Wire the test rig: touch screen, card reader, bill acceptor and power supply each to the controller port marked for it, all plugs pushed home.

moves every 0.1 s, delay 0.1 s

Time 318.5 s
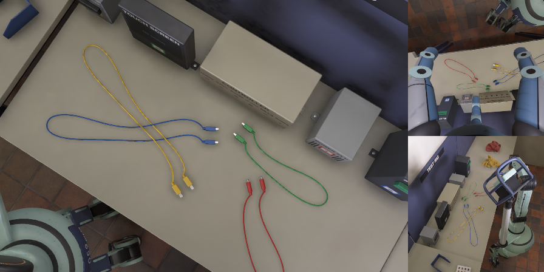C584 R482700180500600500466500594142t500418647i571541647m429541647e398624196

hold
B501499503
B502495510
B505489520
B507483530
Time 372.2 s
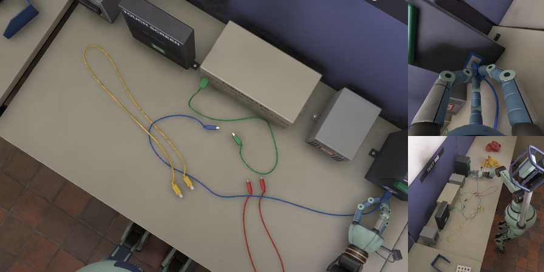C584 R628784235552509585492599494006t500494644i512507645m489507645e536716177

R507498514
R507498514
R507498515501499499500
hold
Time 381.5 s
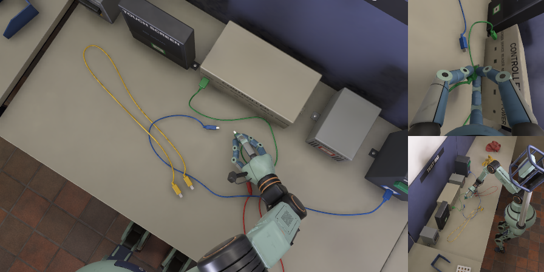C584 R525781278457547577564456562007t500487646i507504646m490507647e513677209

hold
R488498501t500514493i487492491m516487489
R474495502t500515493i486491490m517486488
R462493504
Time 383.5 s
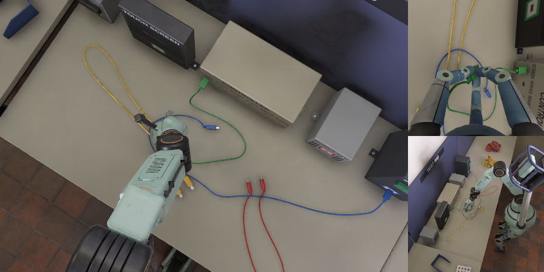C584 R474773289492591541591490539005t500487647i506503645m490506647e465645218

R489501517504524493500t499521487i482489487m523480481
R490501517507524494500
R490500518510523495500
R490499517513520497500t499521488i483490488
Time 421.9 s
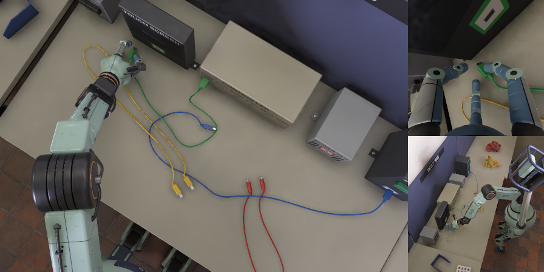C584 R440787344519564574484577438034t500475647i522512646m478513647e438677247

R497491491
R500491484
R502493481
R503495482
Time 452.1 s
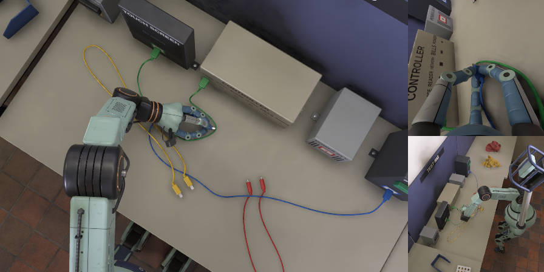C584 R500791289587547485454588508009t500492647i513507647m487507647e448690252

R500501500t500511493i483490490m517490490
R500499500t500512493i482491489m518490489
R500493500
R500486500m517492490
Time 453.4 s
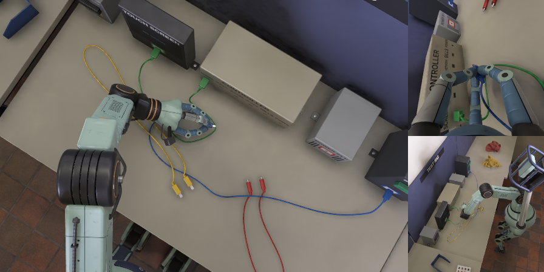C584 R502781288589543486457590500005t500494645i511506646m489505646e449682249

R514495494482487492500t500509495m518494489
R514495494481486491500
R514496495480485491500
R513497495480484491500
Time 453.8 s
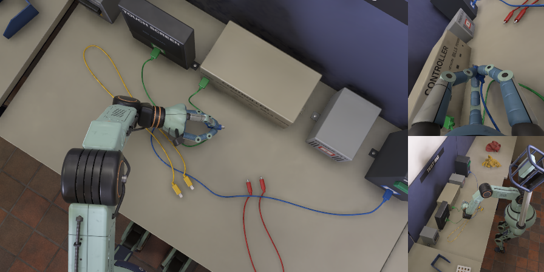C584 R508778287595530494470591471005t500494645i511505646m489505646e451684250

R513497494480484491500
R513497494480485490500
R512497495480485490500t500510494i483491490m517492490
R512498495480484491500
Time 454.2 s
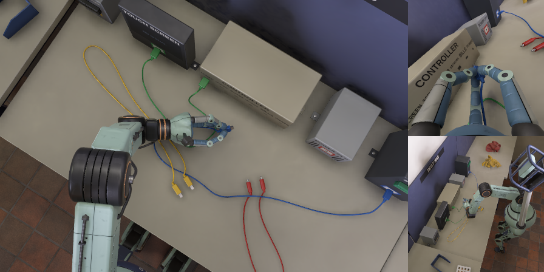C584 R514776285598515513496577436004t500494645i511505646m489505646e455685250

R513498494480485491500
R514499494480485491500
R514500494480485491500
R514500494480484491500
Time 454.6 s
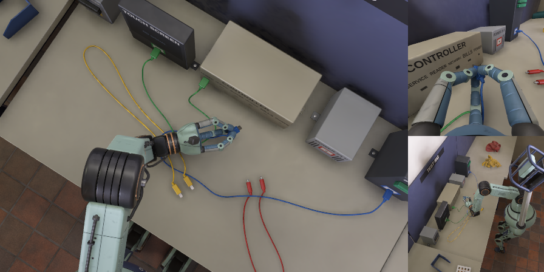C584 R519776283595509529519557420004t500494645i511505646m489505646e462685249

R514501494480484491500
R515501495480484491500
R516502496480485491500
R517504497481485491500
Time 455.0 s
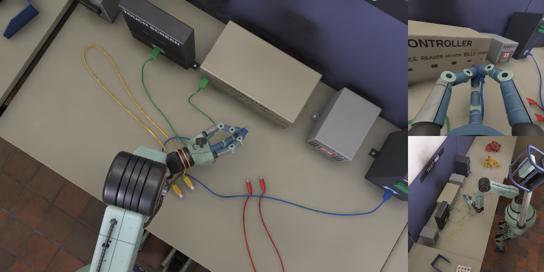C584 R526776281586509550547522415004t500494645i511505646m489505646e474685245

R517506500483486492500
R515507505487489494500
R511507508492494496500
R506505506496497498500
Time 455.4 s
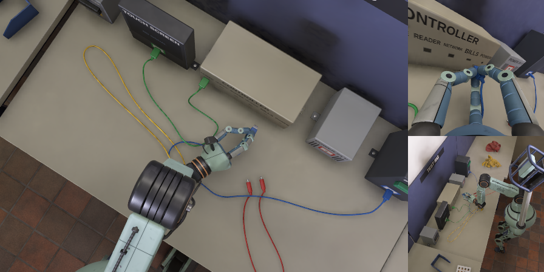C584 R532779283579512561561501421004t500494645i511505646m489505646e483686241

R503503503498498500500
R501501501
hold
hold
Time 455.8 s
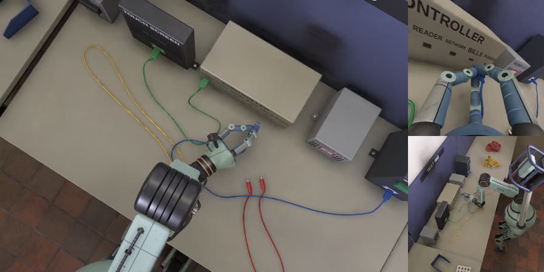C584 R533780284577513562563499422004t500494645i511505646m489505646e484686241

hold
hold
R505504505502501498500
R509508511503502496500
R510509514502501497500
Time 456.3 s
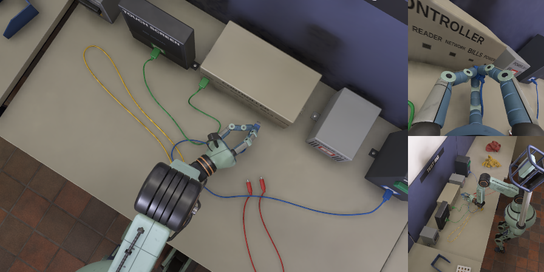C584 R535781286578510562562499422004t500494645i511505646m489505646e484690242

R509505513502501498500
R506502509
R503501506
R502501504
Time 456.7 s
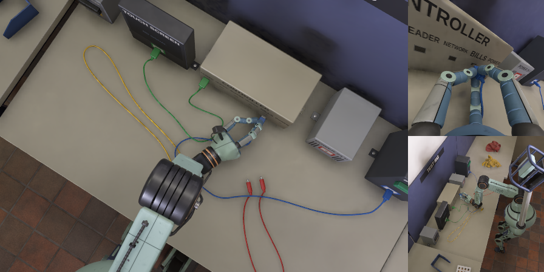C584 R538783291579507561561499421004t500494645i511505646m489505646e485693243

R502501502501500499500
R501500501500500498500
R500500501
R500499501501499501500
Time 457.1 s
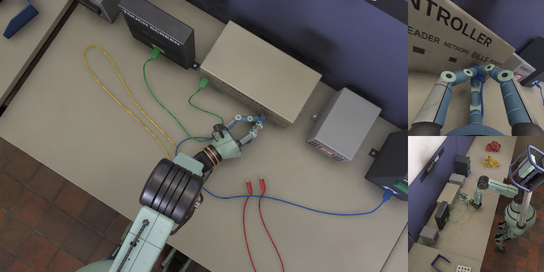C584 R538783292579505561561498421004t500494645i511505646m489505646e485694243

R501499501502499502500
R502499501501500501500
R501500501499500499500
hold
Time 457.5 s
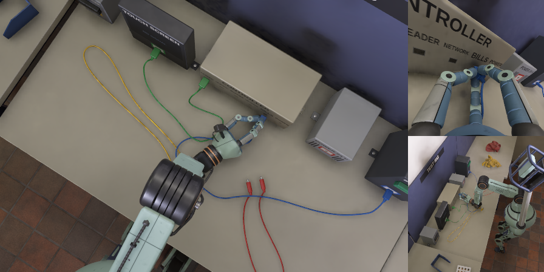C584 R538783292579506561561500421004t500494645i511505646m489505646e485694243

hold
hold
R501501502503502498500t500514491i477488484m522489485
R501503503504502496500t500515491i476487483m523488484
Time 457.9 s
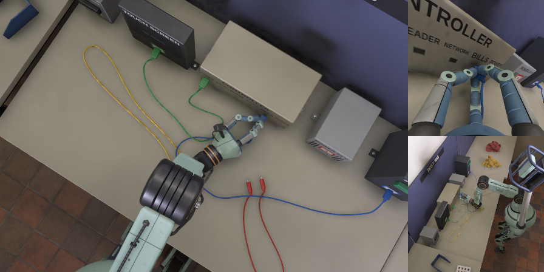C584 R538783292579505561561499421004t500494645i511505646m489505646e485695244

R501503503502501495500t500515491m524488484
R502501502499499495500
R502504501497500497500
R501502502500500500500
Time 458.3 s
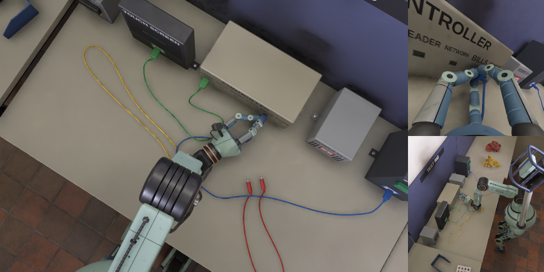C584 R539782293580498560560497420002t500497643i510504646m488501646e485698244

hold
hold
hold
hold
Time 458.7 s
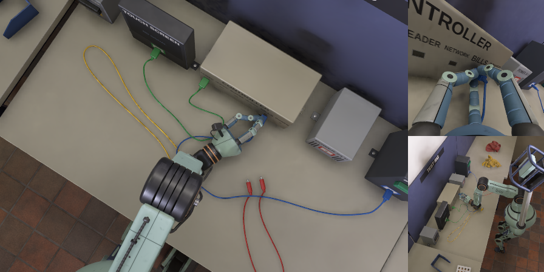C584 R539782293580499560560498420001t500498643i511504646m488502646e485698244

R500501502499500501500
R500502502498500502500t500510494i478490486m523491486
R500500502497500501500t500505497i484493490m516494491
R500500502497500501500t500494501i495499497m505501497
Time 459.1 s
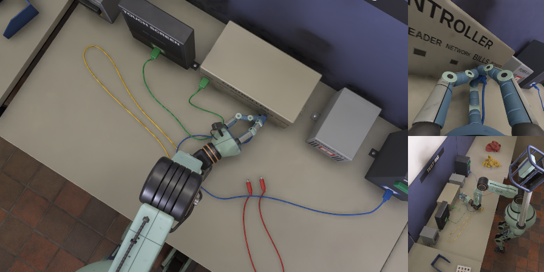C584 R538783293580501560560497420001t500498643i510504646m488501646e484696244

Rt500487503i503503500m498505500
R500501501499499501500t500486504i504504501m497506501
R501501500499496502500i504504501m497506501
R501500499500492502500t500496501m498506501
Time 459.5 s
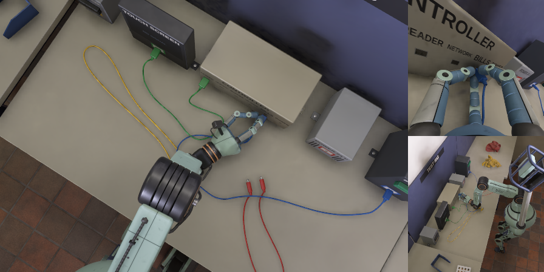C584 R538783293579504561561496421014t500485646i513507646m486506646e485695243

R501500498500490503500i501501500m500504501
R501501498500489503500m501501500
R501501498500489503500m501499500
R501501498500490503500
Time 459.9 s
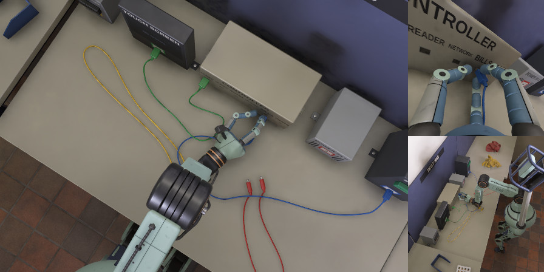C584 R538783293569507572572499431019t500483647i515509647m485510647e491693239

R501501499500493502500t500501500
R500501499500496501500
hold
R500500500
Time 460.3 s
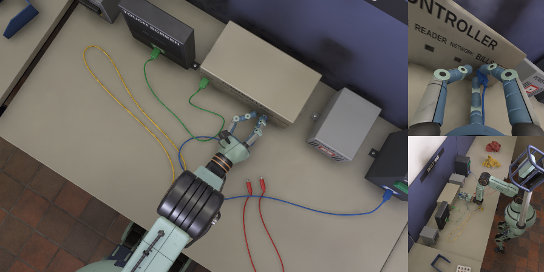C584 R538783293563509578578501437018t500484647i515509646m485509647e494692237

hold
hold
hold
R501500500
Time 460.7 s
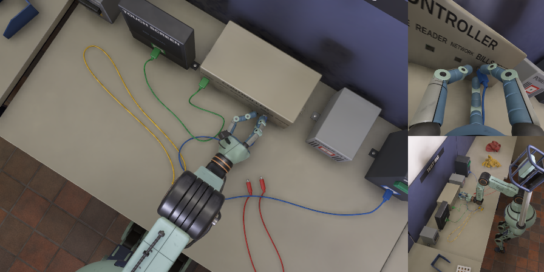C584 R538783293563509578578501437018t500484647i515509646m485509647e494692237

hold
R501500499
R501500499
hold
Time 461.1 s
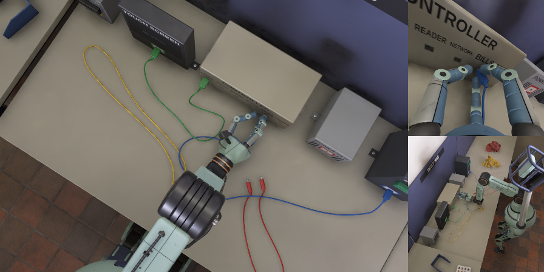C584 R539783293563509578578501437018t500484647i515509646m485509647e495692237

hold
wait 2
Rt500503499i497498499m503498499
R500500500500501499500t500507497i492495496m509495496
R500500501501504499500t500512494i486492492m515492492
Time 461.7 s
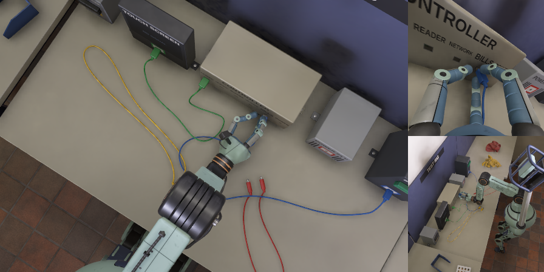C584 R539783293563509577578500437015t500485646i514508646m486508646e494692237

R499500503501508499500t500498501i500501501m500501501
R497500504501509499500i501503502m498503502
R497500504501509500500m498504502
R499501503501506500500i500503501m499503501
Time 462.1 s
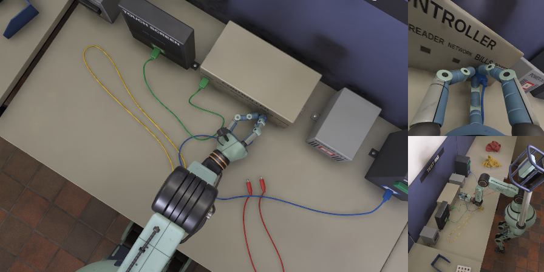C584 R538783294571507570570500429013t500486646i513507646m487507647e489693241

R500501501500503500500t500504500i496499500m501501500
R502500499t500504498i495497497m506497497
R503499499t500508496i489493494m512492493
Rt500510494i484490490m518489489
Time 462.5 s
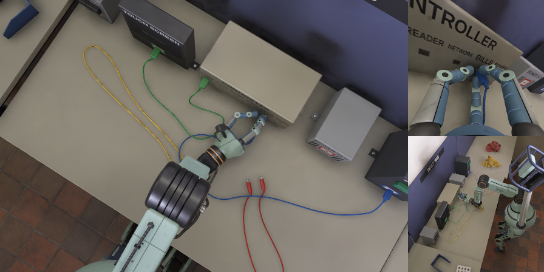C584 R539783294574507567567501426008t500490645i512506646m487506646e488694241

R501500500t500509495i484492490m518491490
Rt500506497i483494490
hold
hold
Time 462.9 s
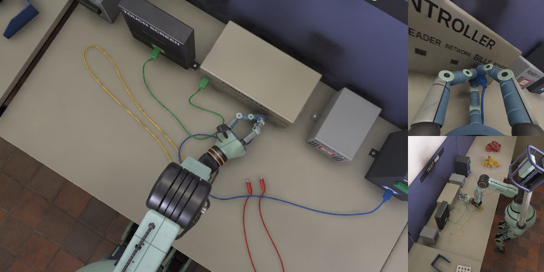C584 R539783294574507567567501426003t500495642i511503645m489503645e488694241

R501500501501500500500
R501500502501501499500
R501500502500501498500i483494491
R502500502499500498500
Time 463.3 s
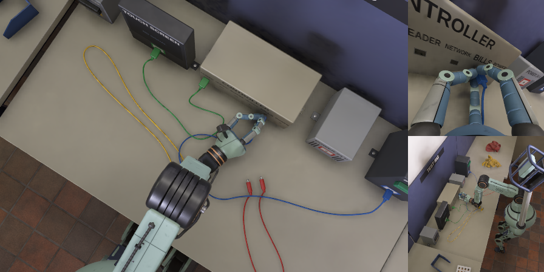C584 R540783294575505566566500425003t500495642i511502645m489503645e488695242

R502500502498500498500
R502500502499500499500
R502500503502500502500
R502500503503500504500m518494490
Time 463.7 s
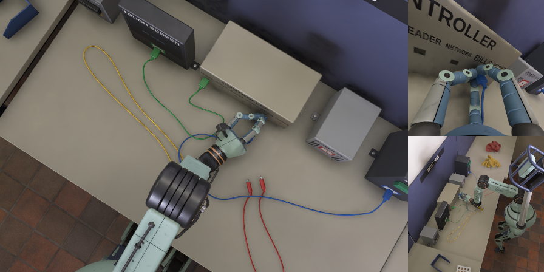C584 R540783294575505566566501425003t500495642i511502645m489503645e488695242

R502500502501499502500
R502500502499499498500
hold
Rt500505498
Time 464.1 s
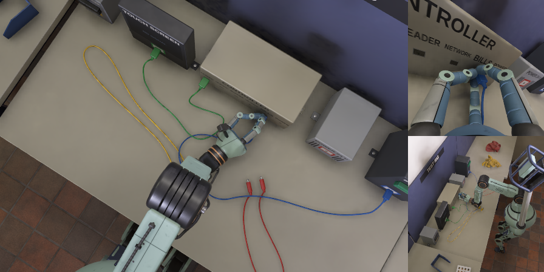C584 R540783294574505567567500426002t500495642i511502645m489503645e488695241

hold
hold
R502500503501502500500t500507496i481493489m520492489
R502501504502504499500m520492488
R502501504501503497500i480493488
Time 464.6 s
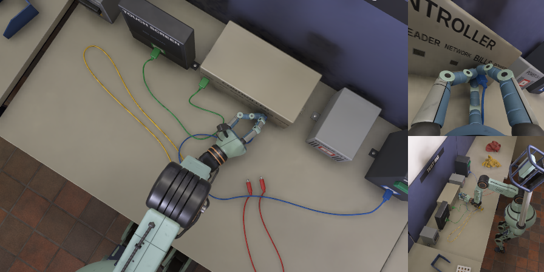C584 R540783294576504565565501424002t500495642i511502645m489503645e487696242

R503501504
R503500504
R503500504
R504500504501500501500
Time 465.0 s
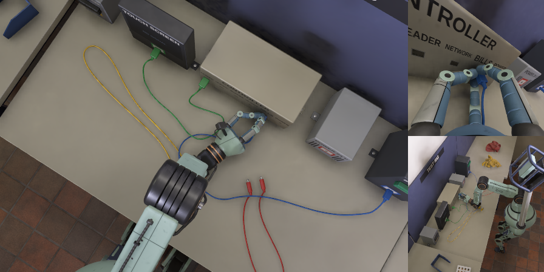C584 R540784295577502564564499423002t500496642i511502645m489503645e487697243

R504500504502500502500
R504500504501500501500
R504500504499500499500
hold
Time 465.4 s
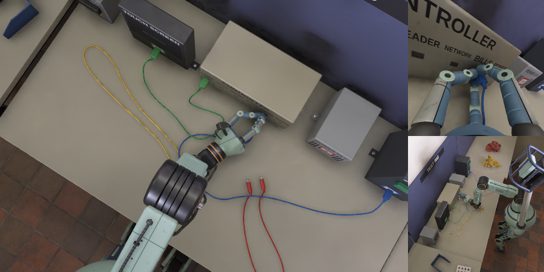C584 R540784295577502564564501423002t500496642i511502645m489503645e487697243

hold
hold
R502500502
R500500500t500505497i485495492m516494491
R499500500499498501500t500502499i495498498m506498498
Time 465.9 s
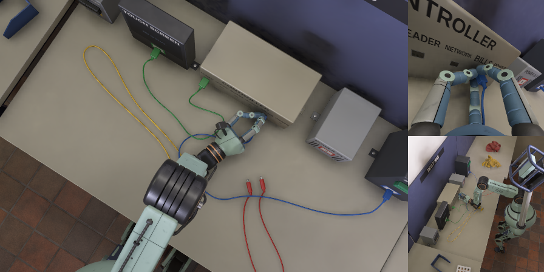C584 R540784295577502564564500423002t500495642i511502645m489502645e487697243

R498500499499495501500t500499500i501500500m499501500
R498499497499493501500t500497500i502501500m498501500
R499499494499492501500t500500499i499500499m501500499
R498499491499491502500t500498500i501501499m500501499
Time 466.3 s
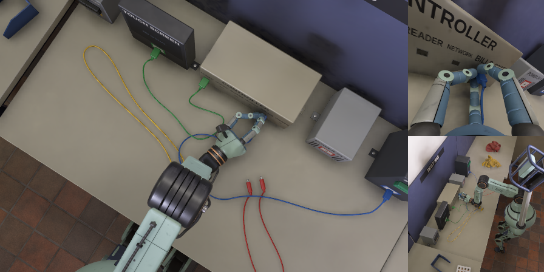C584 R539783293570505571572500430006t500494642i513503645m486503646e490695241

R497498491498490502500t500497500i502502499m498502499
R497497490498489502500i503502500
R497498489499489502500i502501500
R498499492499493501500m499501500
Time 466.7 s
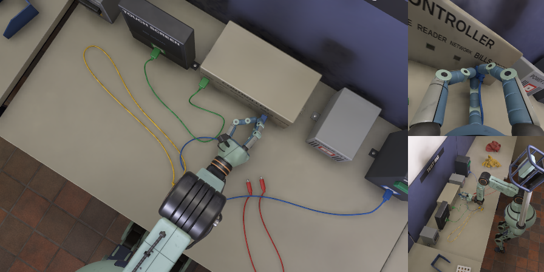C584 R538783290559508580580501441012t500491642i515505645m484505645e497691235

R499499495t500492504i501505502m499505501
R500500497t500496503i496502500m505502499
R502502498t500502500i490498496m511497496
R502502498t500510495i484492491m516492491
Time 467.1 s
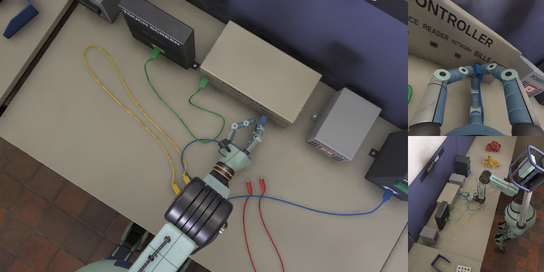C584 R538783288557509582582501443007t500489644i510505644m489505644e498691234

R502501498t500509496i488493493m513494493
R502501498i490496495m511496495
R501501498t500503499i489496494m512497494
R501501499t500504498i487495493m513496493
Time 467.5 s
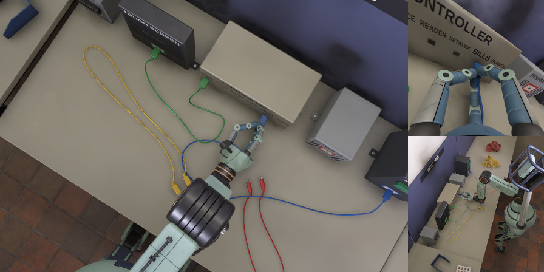C584 R538783288557509582582501443002t500494642i510503643m489502644e499692233

R502501501t500505498i486495493m515495492
R503500503t500506497i485494492m516495491
R504500506t500506497i484495492m517495491
R504500508t500506497i484495491
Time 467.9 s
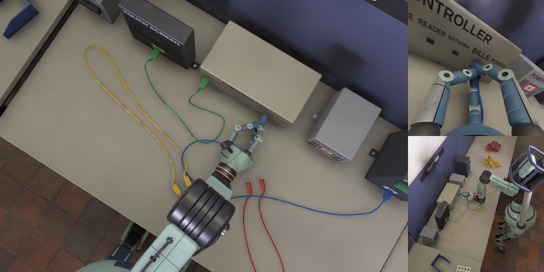C584 R539784288557509581582501442001t500495642i510501643m489502644e499692233

R505500509t500506497
R506499510
R507499511t500501500i488498495m512497495
R507499511t500497502i493501498m507500498
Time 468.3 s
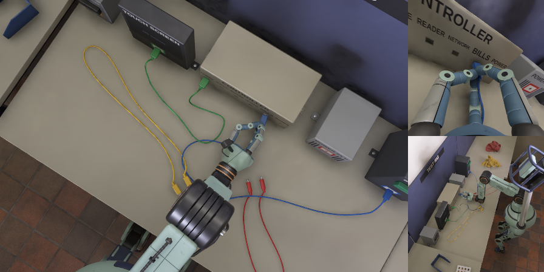C584 R539784289557509581582501442001t500496641i510501643m489502643e499692233

R508499512t500495504i496503500m504501500
hold
Rt500498501
Rt500502499i494500498m509499497
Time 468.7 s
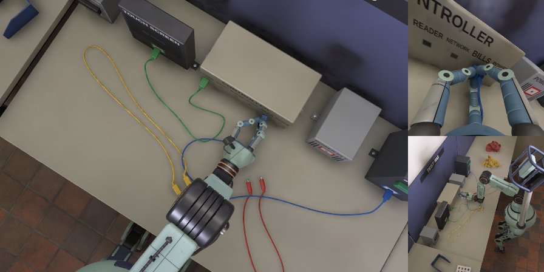C584 R541784292557509582582501442007t500490645i511503645m487503645e499692234

Rt500504498i492499497m510498496
Ri491498496m511498495
Rt500505498i490498496m512497495
R501500501500501500500t500506497i489497495m512497494
R500500502499505501500t500507497i488497495m513496494
